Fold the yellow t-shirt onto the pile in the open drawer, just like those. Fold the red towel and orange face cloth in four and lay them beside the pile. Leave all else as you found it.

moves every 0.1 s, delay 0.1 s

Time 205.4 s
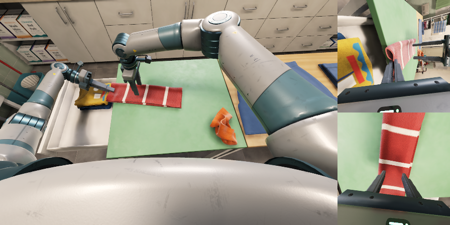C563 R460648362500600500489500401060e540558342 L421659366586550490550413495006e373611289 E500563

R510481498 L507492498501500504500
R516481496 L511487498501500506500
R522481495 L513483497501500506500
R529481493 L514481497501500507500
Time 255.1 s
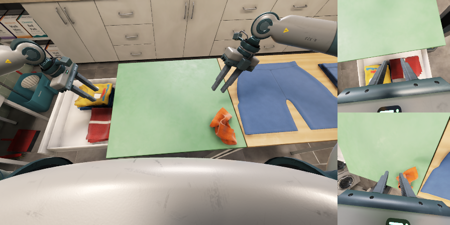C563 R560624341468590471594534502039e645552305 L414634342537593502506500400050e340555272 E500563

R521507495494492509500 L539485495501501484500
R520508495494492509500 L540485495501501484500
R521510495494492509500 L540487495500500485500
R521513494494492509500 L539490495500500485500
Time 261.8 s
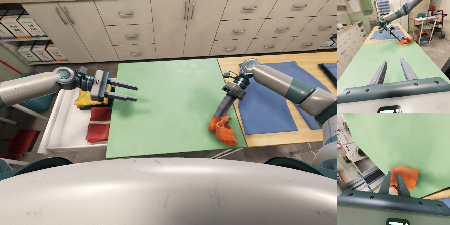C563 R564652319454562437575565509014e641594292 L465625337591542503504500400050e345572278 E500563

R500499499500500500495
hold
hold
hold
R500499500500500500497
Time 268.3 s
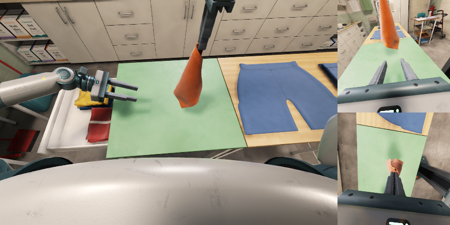C563 R528570344500600500507500400003e610520330 L465625337591542503504500400050e346572278 E500563

R501499499
hold
hold
hold
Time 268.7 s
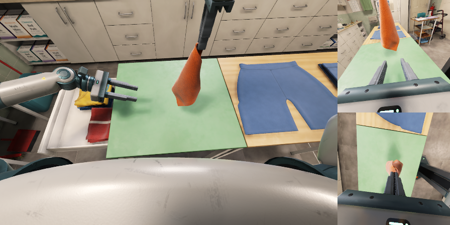C563 R528570344500600500507500400003e610520330 L465625337591542503504500400050e346572278 E500563

hold
hold
hold
hold
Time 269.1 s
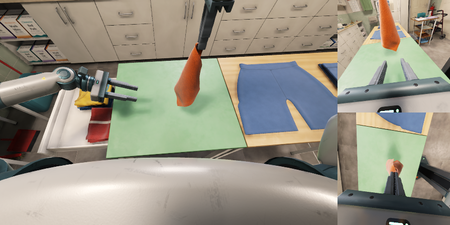C563 R528570344500600500507500400003e610519330 L465625337591542503504500400050e346572278 E500563

hold
hold
hold
hold
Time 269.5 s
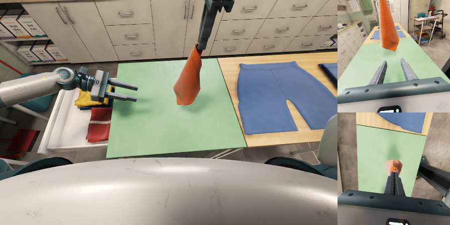C563 R528570344500600500507500400003e610519330 L465625337591542503504500400050e346572278 E500563

hold
hold
hold
hold
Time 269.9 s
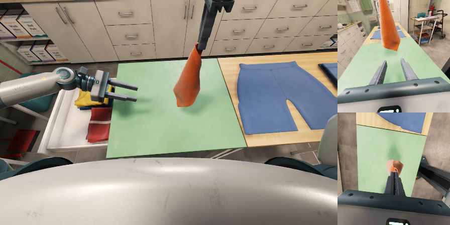C563 R528570344500600500507500400003e610519330 L465625337591542503504500400050e346572278 E500563

hold
hold
hold
hold
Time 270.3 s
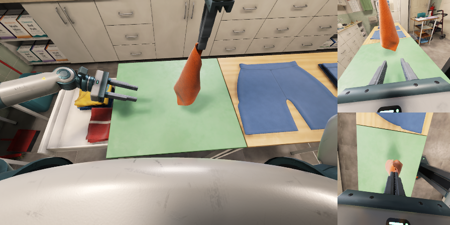C563 R528570344500600500507500400003e610520330 L465625337591542503504500400050e346572278 E500563

hold
hold
hold
hold
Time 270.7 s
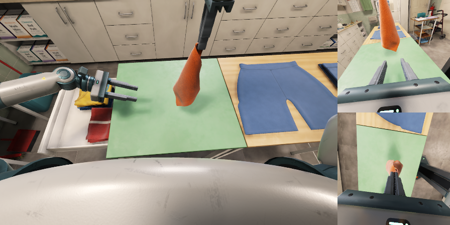C563 R528570344500600500507500400003e610520330 L465625337591542503504500400050e346572278 E500563

hold
hold
hold
hold
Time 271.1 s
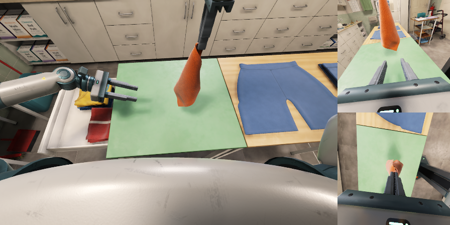C563 R528570344500600500507500400003e610520330 L465625337591542503504500400050e346572278 E500563

hold
hold
hold
hold
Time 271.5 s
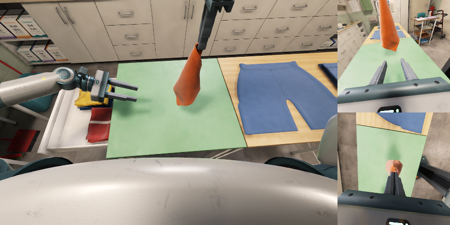C563 R528570344500600500507500400003e610520330 L465625337591542503504500400050e346572278 E500563

hold
hold
hold
hold
hold
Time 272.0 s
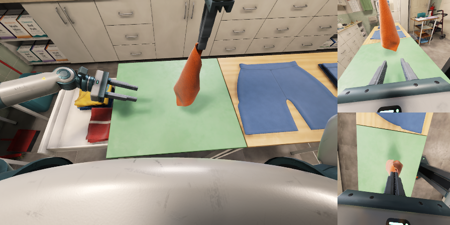C563 R528570344500600500507500400003e610520330 L465625337591542503504500400050e346572278 E500563

hold
hold
hold
hold
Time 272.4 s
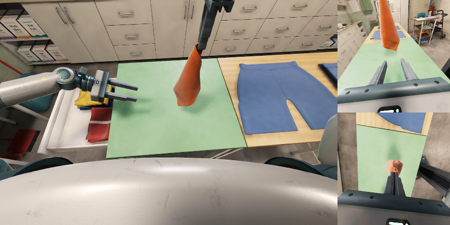C563 R528570344500600500507500400003e610520330 L465625337591542503504500400050e346572278 E500563

hold
hold
hold
hold
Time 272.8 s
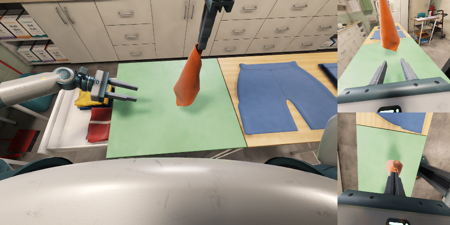C563 R528570344500600500507500400003e610520330 L465625337591542503504500400050e346572278 E500563

hold
hold
hold
hold
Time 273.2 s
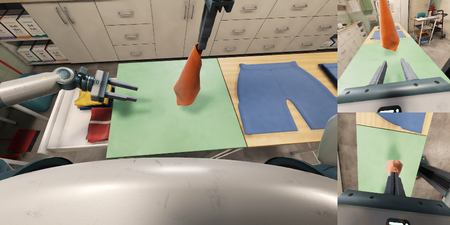C563 R528570344500600500507500400003e610520330 L465625337591542503504500400050e346572278 E500563

hold
hold
hold
hold
hold
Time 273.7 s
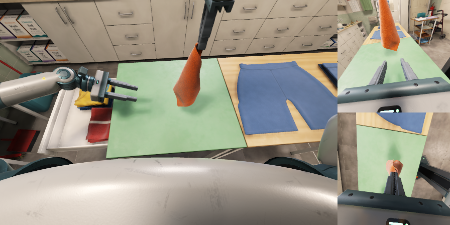C563 R528570344500600500507500400003e610520330 L465625337591542503504500400050e346572278 E500563

hold
hold
hold
R501499498500503500500
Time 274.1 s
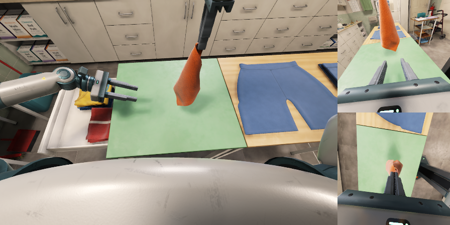C563 R528570344500600500507500400003e610520330 L465625337591542503504500400050e346572278 E500563

R501499498500505500500
R500499499500508500500
R500499499500510500500
R500499499500512500500
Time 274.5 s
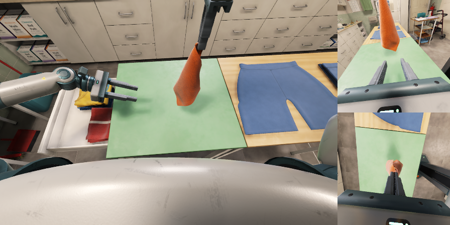C563 R528570344500600500500500400003e610519330 L465625337591542503504500400050e346572278 E500563

R500499499500513500500
R500499498500513500500
R500499498500514500500
R500499498500516500500
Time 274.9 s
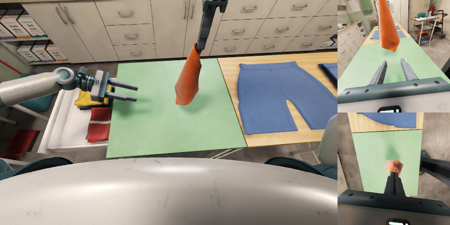C563 R527570344500600500485500401003e609518330 L465625337591542503504500400050e346572278 E500563

R500499499500517500500
R500499499500518500500
R500499499500519500500
R499499499500520500500
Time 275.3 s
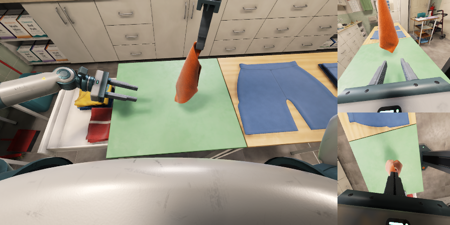C563 R527570344500600500465500406003e609517330 L465625337591542503504500400050e346572278 E500563

R499499499500520501500
R499499499500521501500
R499499499500521500500
R500499498500522500500
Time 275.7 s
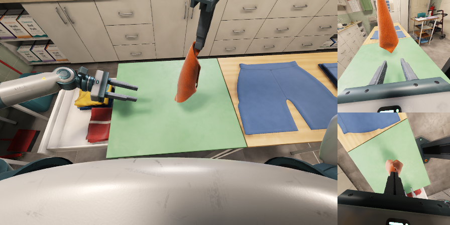C563 R526570344500600499444499417003e609515329 L465625337591542503504500400050e346572278 E500563

R499499498500522500500e498491498
R499499499501523500500
R499499499501523500500
R499499499500523500500
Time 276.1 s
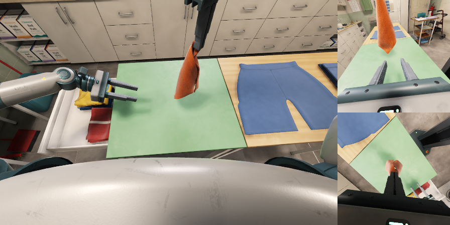C563 R526570344500600500425500434003e608512328 L465625337591542503504500400050e346572278 E500563

R500499498500523500500
R500499499500523500500
R499499499500523500500
R499499499500523500500
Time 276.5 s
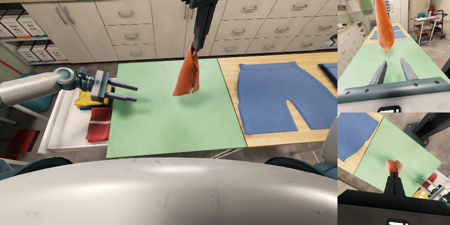C563 R525570344500600500410500456003e608510328 L465625337591542503504500400050e346572278 E500563

R499499499500523500500
R499499499500522500500
R499499499501521500500
R499499499501520501500
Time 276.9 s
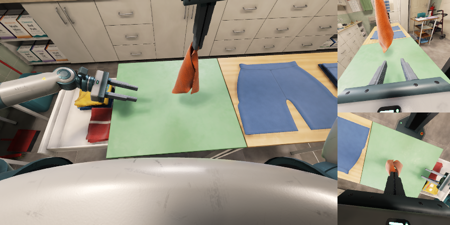C563 R524570344500600499402500480003e607508327 L465625337591542503504500400050e346572278 E500563

R500499498500520501500
R500499498500519500500
R500499498500518500500
R499499499500517500500
